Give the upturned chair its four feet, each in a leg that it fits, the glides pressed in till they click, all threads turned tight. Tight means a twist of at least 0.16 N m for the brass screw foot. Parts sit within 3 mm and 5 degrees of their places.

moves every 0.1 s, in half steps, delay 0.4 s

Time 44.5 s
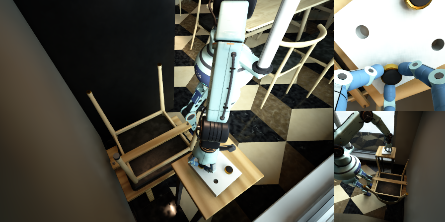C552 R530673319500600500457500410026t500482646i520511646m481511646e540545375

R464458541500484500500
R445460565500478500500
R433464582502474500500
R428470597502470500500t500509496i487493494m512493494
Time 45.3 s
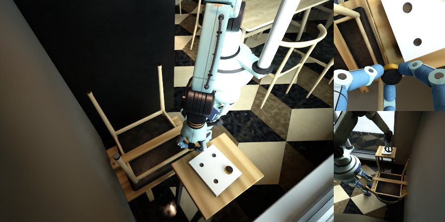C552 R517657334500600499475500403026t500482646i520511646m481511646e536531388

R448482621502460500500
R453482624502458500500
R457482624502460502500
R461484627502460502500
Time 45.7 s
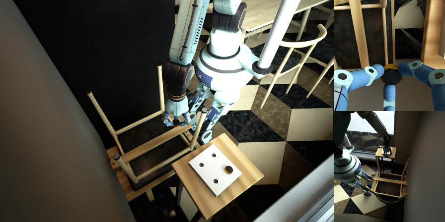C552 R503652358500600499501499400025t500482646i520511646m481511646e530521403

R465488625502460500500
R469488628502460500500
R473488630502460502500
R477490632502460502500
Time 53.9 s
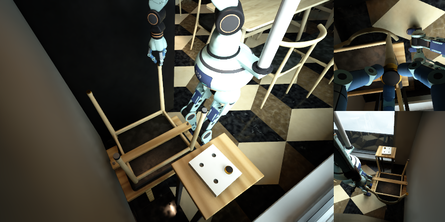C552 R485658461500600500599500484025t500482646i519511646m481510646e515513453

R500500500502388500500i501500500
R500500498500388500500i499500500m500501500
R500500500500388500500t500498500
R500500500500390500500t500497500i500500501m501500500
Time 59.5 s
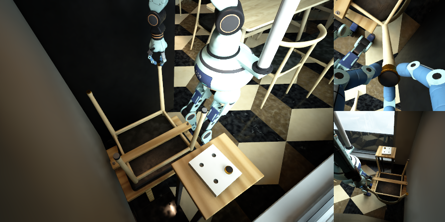C552 R485659461500600500450500587026t500479646i518510646m482511646e514514453

R500500500500612500500
R500500500500614500500
R500500500500612500500
R500500500500610500500
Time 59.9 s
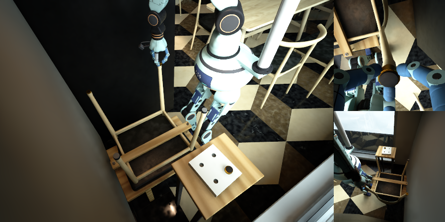C552 R485659461500600500530500595026t500479646i518510646m482511646e514514453

R500500500500612500500
R500500500500604500500
R500500498500566500500
hold
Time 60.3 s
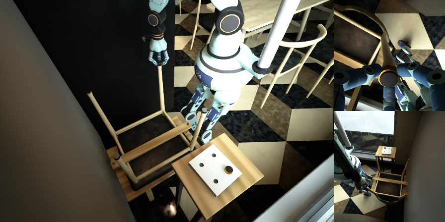C552 R485659461500600500591500541026t500479646i518510646m481511646e514514453

Rt500512495i484493492m514489492
Rt500514494i483491491m516488491
Rt500510496i487493494m512490494
R500500500500496500500t500503499i495498498m504497498
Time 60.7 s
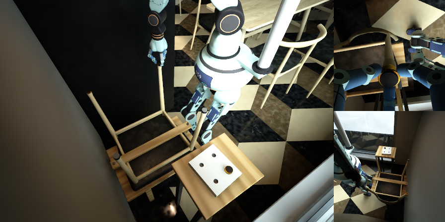C552 R486659461500600500598500483026t500479646i518510646m482511645e514514453

R500500500500486500500t500499500i501501500m499500500
R498500500500448500500t500497500i502502500m498501500
R498500500500410500500i502501500
R500500500500392500500
R500500500500386500500
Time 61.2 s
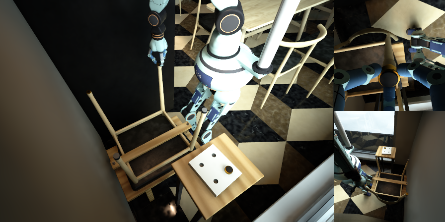C552 R486659461500600500599500485027t500478646i518510646m481511646e514514453

R500500500500386500500m500501500
R500500500500388500500i501501500
R500500500500388500500
R500500500500388500500t500499500i502501500m499501500
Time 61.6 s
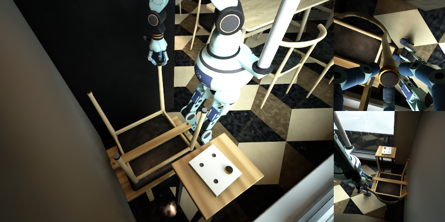C552 R485659461500600500588500548032t500476646i520512646m479512646e514514453

R500500500500388500500t500498500
R500500500500386500500
R500500500500386500500t500499501m499500501
R500500500500388500500i501500501
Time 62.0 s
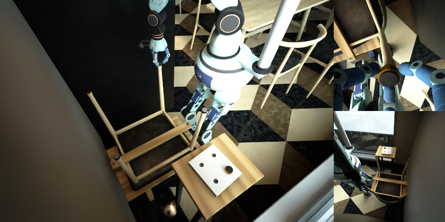C552 R485659461500600500523500597033t500476646i521512646m479512646e514514453

R500500500500388502500
R500500500500388502500
R502500500502388500500
R500500500502388500500
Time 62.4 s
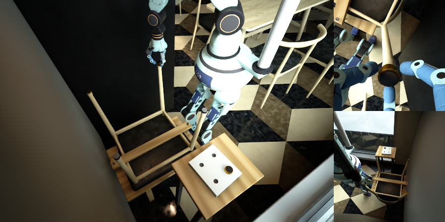C552 R485659461501600500443501582036t500474647i522513646m478513647e514514453

R500500500500388500500
R500500500500388500500
R500500500500390500500
R500500500502388500500
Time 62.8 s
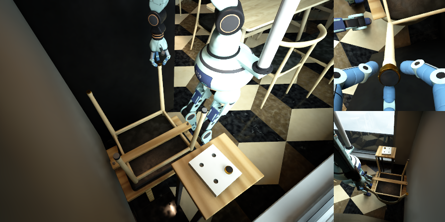C552 R486659461500600500401500513037t500474647i523513647m477513647e514514453

R500500500502386500500
R500500500500388500500
R500500500500388500500
R500500500500386500500
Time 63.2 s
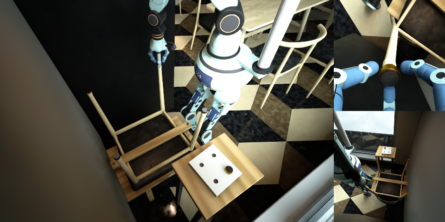C552 R485659461500600500424500435037t500474647i523513647m477513647e514514453

R500500500502388500500
R500500500502388500500
R500500500500388500500
R500500500500394500500
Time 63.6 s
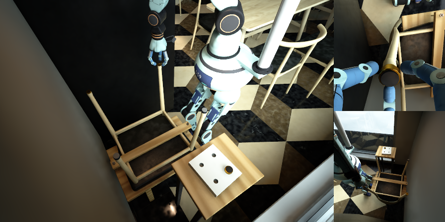C552 R485659461500600500498500400037t500474647i523513647m477513647e514514453

R500500500500434500500
hold
hold
hold
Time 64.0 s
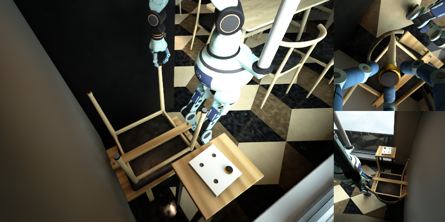C552 R485659461500600500572500430037t500474647i523513647m477513647e514514453

R500500500500504500500t500506500i495497500m505497500
R500500500500508500500
R500500500500510500500t500506500i495497500m505497500
R500500500500516500500t500502499i498499499m502499499
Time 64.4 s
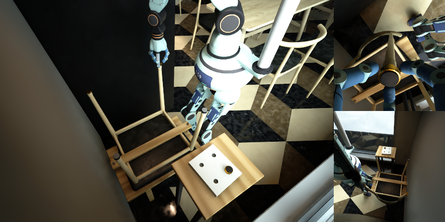C552 R485659461500600500584500446037t500474647i523513647m477513647e514514453

R500500500500552500500t500507497i491496496m509495496
R500502500500590500500t500512494i484492492m515490492
R500500500500608500500t500516492i479489488m520487488
R500500500500612500500i480490489m519488489
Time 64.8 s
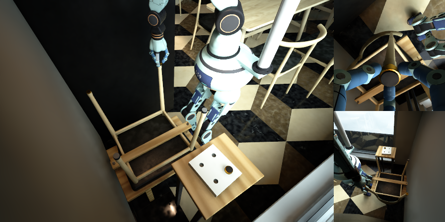C552 R485659461500600500581500441029t500478647i520511648m481511648e514514453

R500500500500612500500t500515493
R500498500498610500500
R500500500498610500500
R500500500500612500500
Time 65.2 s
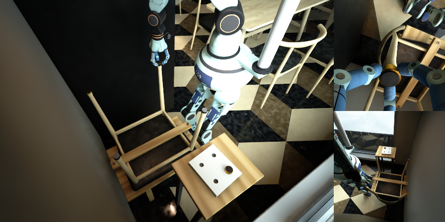C552 R485659461500600500528500404026t500480646i519510646m482511646e514514453

R500498498500612500500
R500500498500614500500
R500500500500612500500
R498498500498612500500
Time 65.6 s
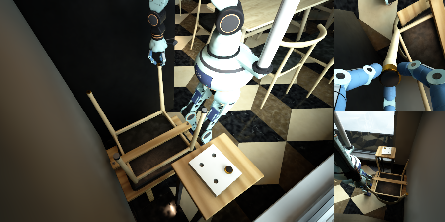C552 R485659461500600500449500414026t500480646i519510646m482511646e513514453

R498500500498614500500
R498500500500612500500
R498500500500612500500
R498500500500614500500
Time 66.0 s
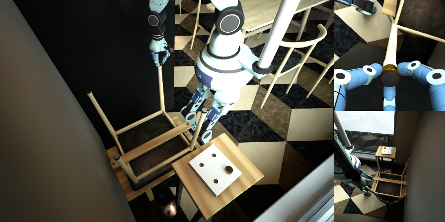C552 R486659461500600500402500480026t500480646i519510646m482511646e514514453

R498500500500612500500
R498500500500612500500
R498500502500612502500
R500500502500612502500
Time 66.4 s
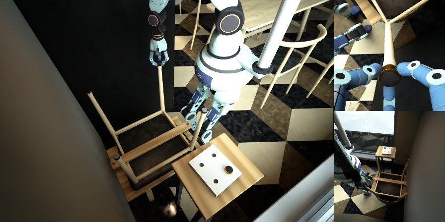C552 R486659461500600500420500559026t500480646i519510646m482510646e513514453

R500500502500612500500
R498500502500612500500
R500500502500612500500
R500500502500612500500
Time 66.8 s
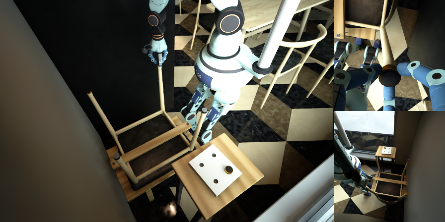C552 R486659461500600500490500599026t500480646i519510646m482510646e513514453

R500500502500612500500
R500500502500612500500
R500500502500612500500
R500500502500604500500
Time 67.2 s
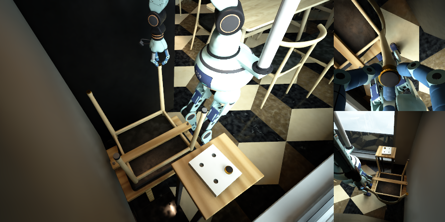C552 R485659461500600500567500574026t500480646i519510646m482510646e513514453

R500500500500566500500
hold
hold
hold
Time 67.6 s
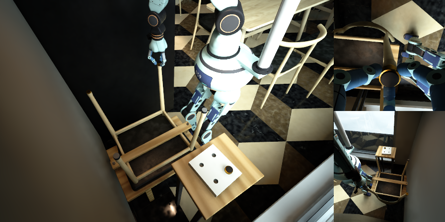C552 R485659461500600500600500501026t500480646i518510646m482510646e513514453

R502500502500496500500t500508497i490495496m509494496
R502500502500486500500t500501500i499500500m501500500
R500500500500448500500t500498500i502501500m499501500
R500500500500410500500t500496500i504502500m497502500
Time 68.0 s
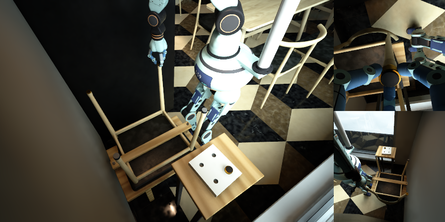C552 R485659461500600500598500482026t500480646i519510646m482510646e513514453

R500500500500390500500
R500500500500388500500
R500500500500390500500t500499500m499501500
R500500500500388500500t500499500
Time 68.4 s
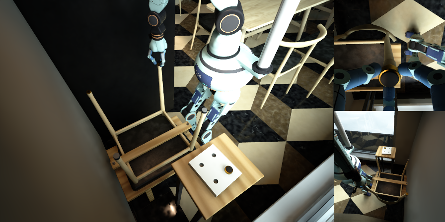C552 R485659461500600500600500508030t500478647i520512647m480511647e513514453

R500500500500388502500t500499500
R500500500500388502500t500499500
R500500500500390500500
R500500500502388500500
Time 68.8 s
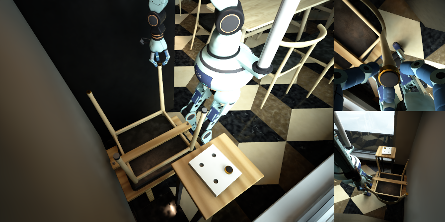C552 R485659461501600500561500579035t500475647i522513647m478512647e513514453

R500500500502386500500
R500500500500386500500
R500500500500390500500
R500500500500388500500
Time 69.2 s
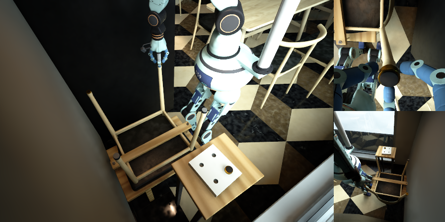C552 R485659461500600500482500598036t500474647i523513647m478513647e513514453

R500500500500388500500
R500500500500388500500
R500500500500386500500
R500500500502388500500
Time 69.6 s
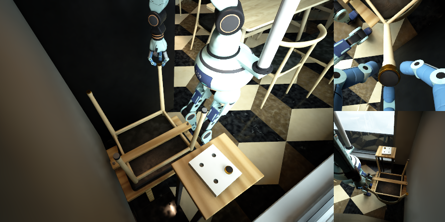C552 R485659461500600500415500552036t500474647i523513647m478513647e513514453

R500500500502388500500
R500500500500388500500
R500500500500388500500
R500500500500390500500
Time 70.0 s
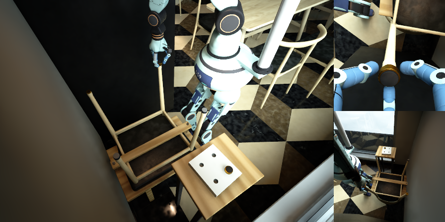C552 R485659461500600500404500471036t500474647i523513647m478513647e513514453

R500500500500388500500
R500500500502388500500
R500500500502388500500
R500500500500388500500
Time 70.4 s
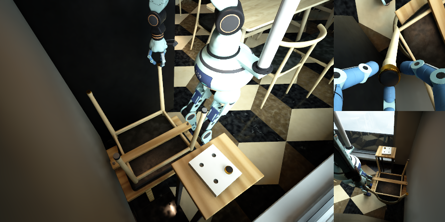C552 R485659461500600500457500410036t500474647i523513647m478513647e513514453

R500500500500388500500
R500500500500396500500
R500500500500434500500
R500500500500476500500
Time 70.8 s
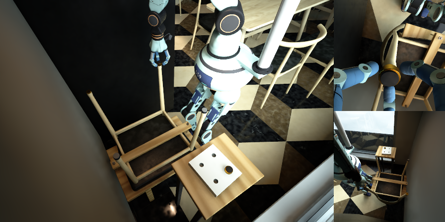C552 R485659461500600500538500408036t500474647i523513647m478513647e513514453

hold
hold
R500500500500504500500t500505500i496498500m505497500
R500500500500508500500
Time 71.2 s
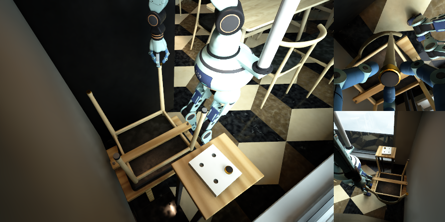C552 R485659461500600500584499446036t500474647i523513647m478513647e513514453

R500500500500510500500t500505500i496497500m505497500
R500500500500516500500i498499500m501500500
R500500500500552500500t500506498i493496497m508495496
R500502500500590500500t500511495i486493493m515491492
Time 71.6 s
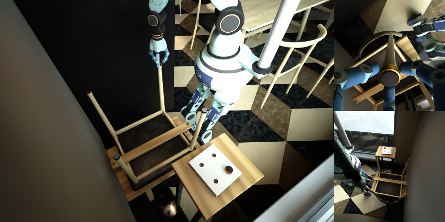C552 R485659461500600500583500444032t500476647i521512647m480511647e513514453

R502502500500608500500i485493493
R502500500500610500500t500512495i484492492m515490492
R500500500500610500500t500513494i483491491m517489491
R500500500500614500500t500514493i481490490m519488489
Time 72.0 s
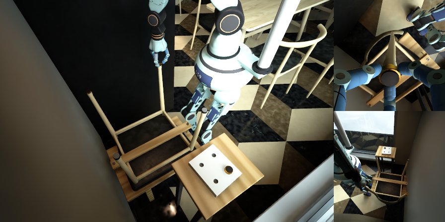C552 R485659461500600500564500423027t500479647i520511647m482511647e513514453

R500500500498612500500i481491490
R500500500498612500500
R500500500500612500500
R500500500500612500500
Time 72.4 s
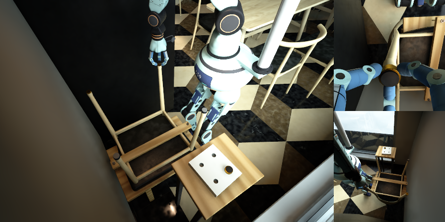C552 R485659461500600500487500401026t500479646i519510646m482510646e513514453

R500500500500612500500
R500500500500612500500
R500500500498612500500
R500500500498610500500
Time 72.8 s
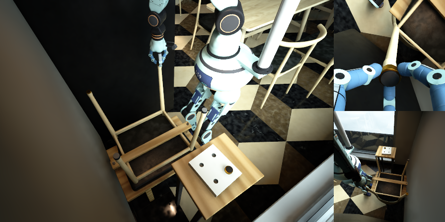C552 R485659461500600500418500443026t500480646i519510646m482510646e513514453

R498500500500612500500
R498500500500612500500
R498500500500612500500
R500500500500612500500
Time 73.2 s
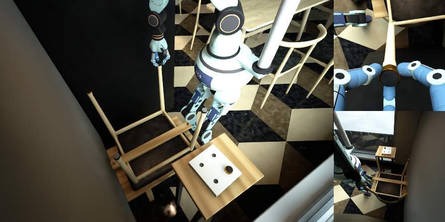C552 R486659461500600500403500522026t500480646i519510646m482510646e513514453

R500500500500612500500
R498500500500612500500
R498500500500612500500
R500500500500612502500
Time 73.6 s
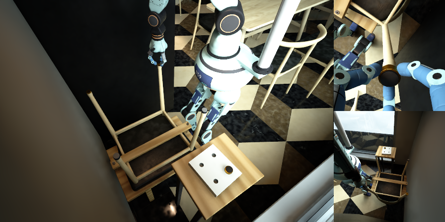C552 R486659461501600500451500587026t500479646i519510646m482510646e513515453

R500500502500612502500
R500500502500612500500
R498500500500612500500
R500500500500612500500
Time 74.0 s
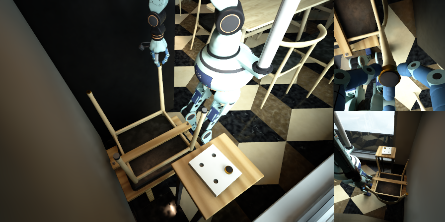C552 R486659461501600500532500595026t500479646i518510646m482510646e513515453

R500500502498614500500
R500500502498606500500
R500500502500566500500
hold
